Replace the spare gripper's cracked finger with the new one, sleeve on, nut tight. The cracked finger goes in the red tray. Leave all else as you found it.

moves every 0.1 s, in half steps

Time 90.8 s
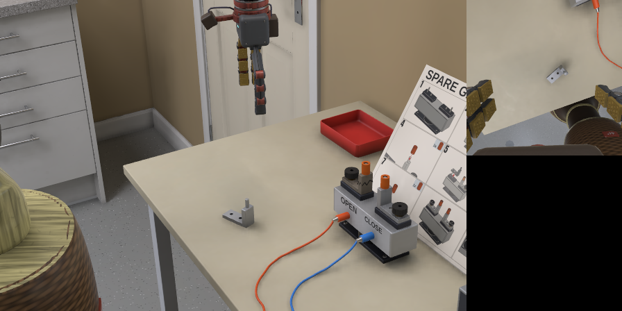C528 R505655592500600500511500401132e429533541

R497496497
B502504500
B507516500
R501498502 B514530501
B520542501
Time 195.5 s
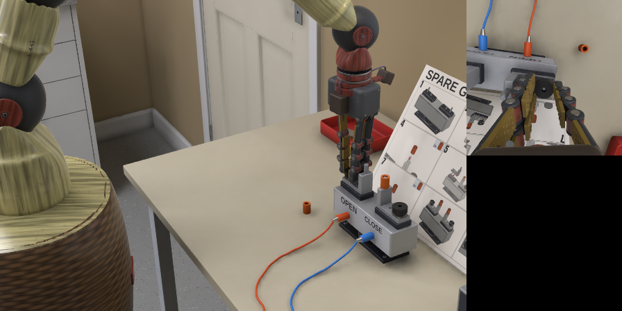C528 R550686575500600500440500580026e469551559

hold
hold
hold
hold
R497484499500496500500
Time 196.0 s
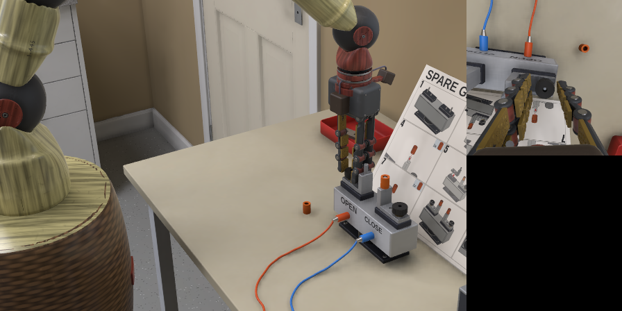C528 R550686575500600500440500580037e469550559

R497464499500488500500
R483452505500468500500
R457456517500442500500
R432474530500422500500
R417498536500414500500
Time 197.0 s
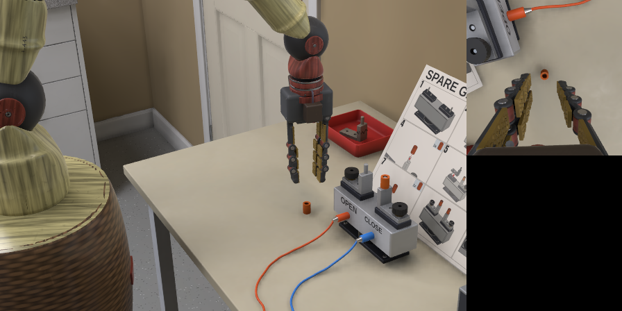C528 R529695586500600500405500469037e461547564

R495572497502442499500
R497544497501462497500
R497518497499482498500
hold
hold
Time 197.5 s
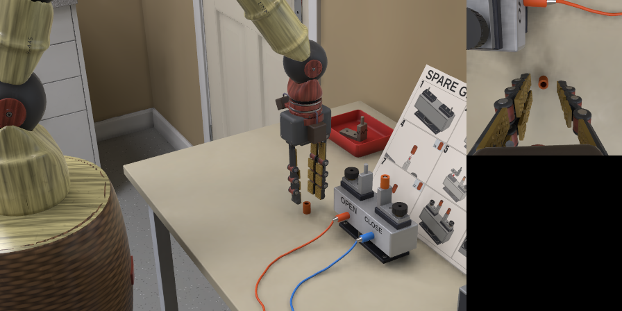C528 R529704586500600500415500448037e466553566

hold
R500512500
R500528500
R498536501
R499528498
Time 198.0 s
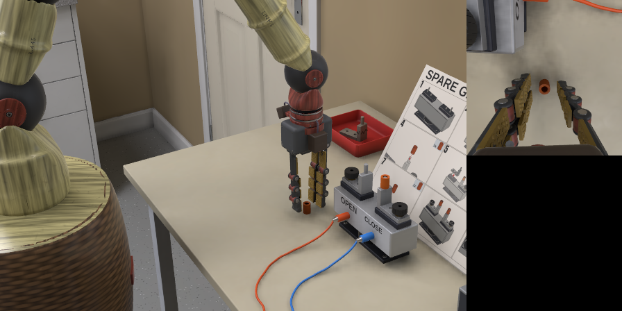C528 R529710586500600499415500448037e469556567

R497514499502500499500
hold
hold
hold
R499498498500500500473
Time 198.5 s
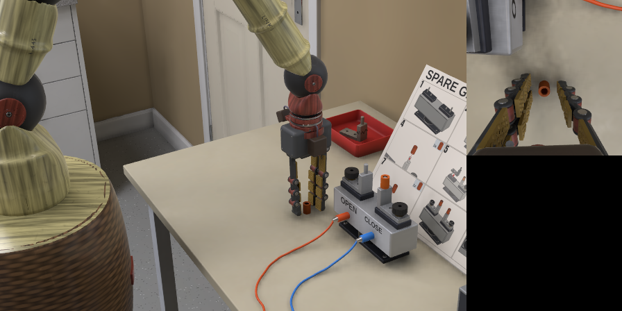C528 R529711586500600500415500448037e470557567

hold
hold
hold
hold
hold
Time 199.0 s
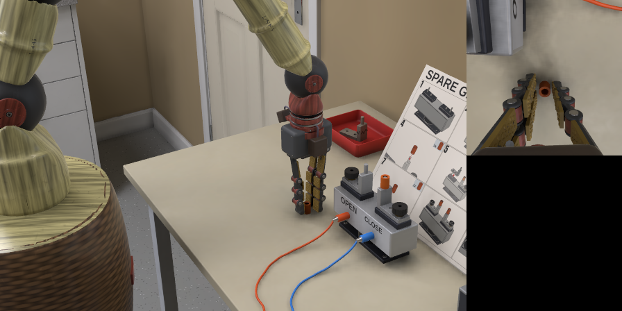C528 R529711586500600500415500448018e470557567

hold
hold
hold
R499496496500500500497
R499492496
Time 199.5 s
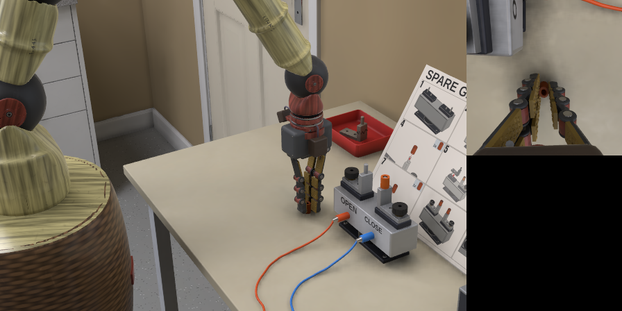C528 R529711586500600500415500448011e470557567

R499470498500496500500
R497444499500490500500
R498412501500474500500
R497394499500456500500
R499384498502444499500
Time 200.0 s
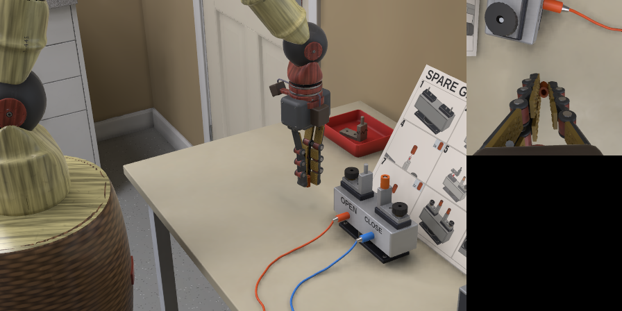C528 R529696586500600500425500434011e462548564

R501384496501440502500
R513386488501436502500
R528392477500430500500
R550414459500426500500
R568440443499426503500
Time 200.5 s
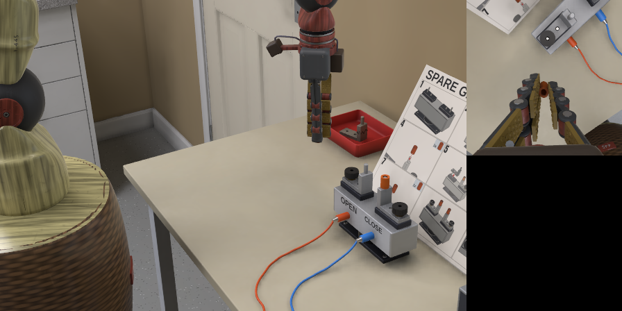C528 R536667580501600501482501402011e452538559

R583468430499432503500
R586488427500438500500
R573508438499438498500
R552522452499438498500
R527530473499454498500
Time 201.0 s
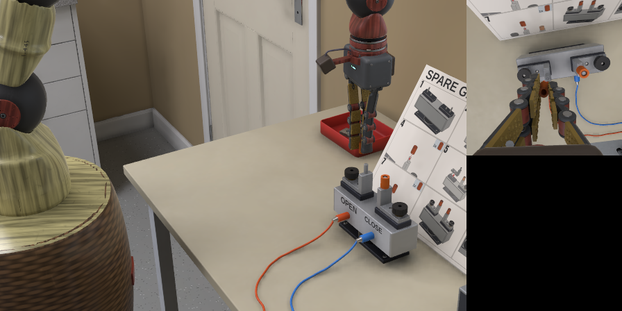C528 R554667566499600501533501406011e464544553

R509528489499474498500
R497518497499490498500
R497504499499496498500
R497496499
hold
hold
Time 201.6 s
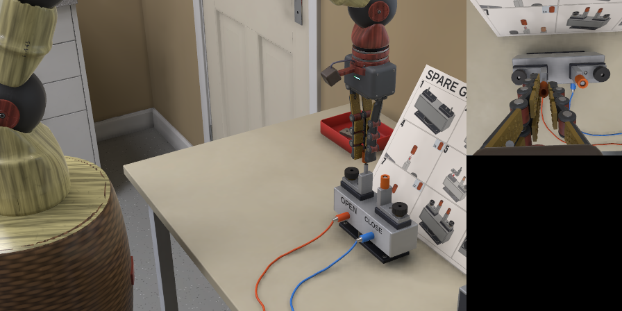C528 R555671565500600500545500410011e467546553

R497500499
R497504499
R497506499
R497508499
R497510497
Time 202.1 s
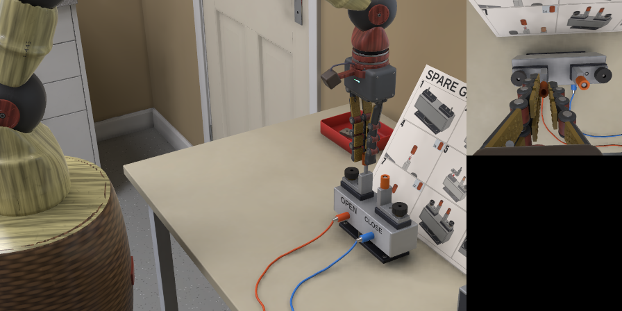C528 R555673565500600500544500410011e467547553

R497512497
R497518497
R497522499
R497518499
R497510499
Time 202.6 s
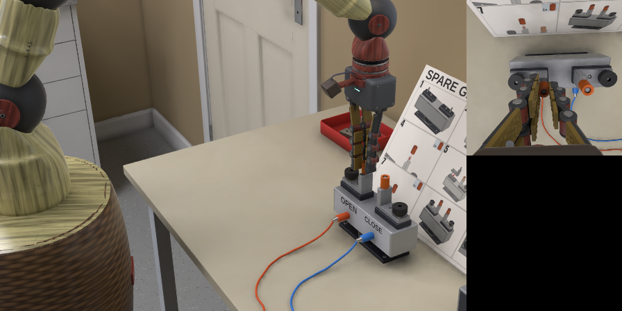C528 R555678565500600500544500410013e469549554

R497504497
hold
hold
R497502497500502500539
hold
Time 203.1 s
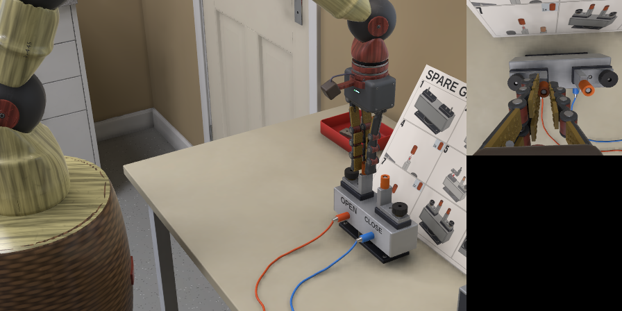C528 R555678565500600500544500410013e469549554

R497502497500500500500
hold
hold
hold
R497494499
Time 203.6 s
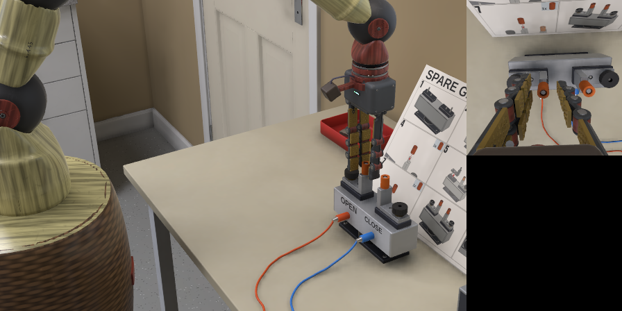C528 R555679565500600500544500410036e469549554

hold
hold
hold
R499486498
R497466499
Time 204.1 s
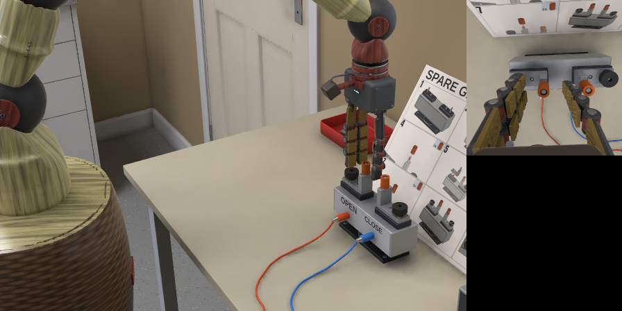C528 R555678565500600500544500410052e469549554

R496442499
R489426499
R479418500
R466418504
R460426506
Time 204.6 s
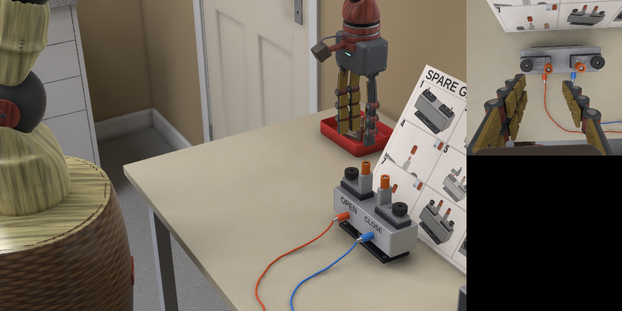C528 R550659566501600500544500410052e459540553

R462442506
R473462502
R487484500
hold
hold
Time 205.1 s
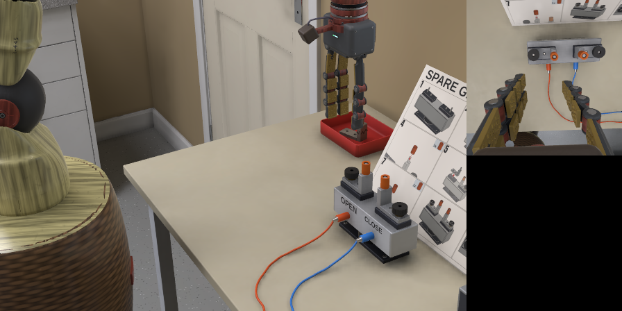C528 R546653567500600500544500410052e453536553

R497496497
hold
hold
R495494497
hold
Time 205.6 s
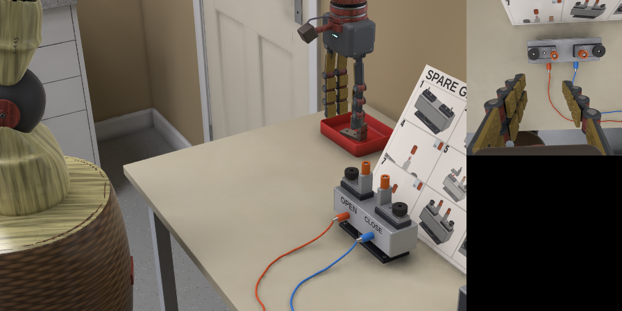C528 R546652567500600500544500410052e452536552

R497496497
hold
hold
hold
hold
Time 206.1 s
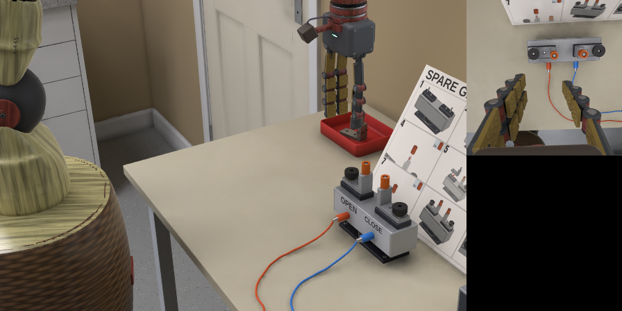C528 R546652566500600500544500410052e452536552

hold
hold
hold
hold
hold
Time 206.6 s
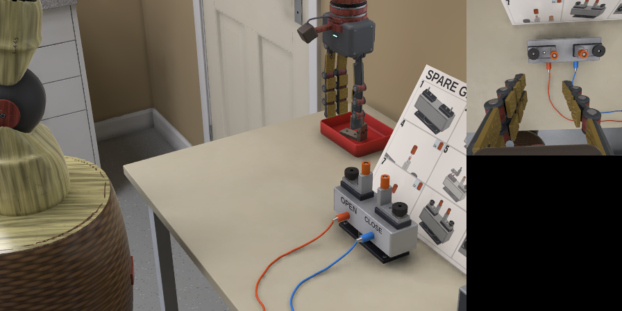C528 R546652566500600500544500410052e452536552

done
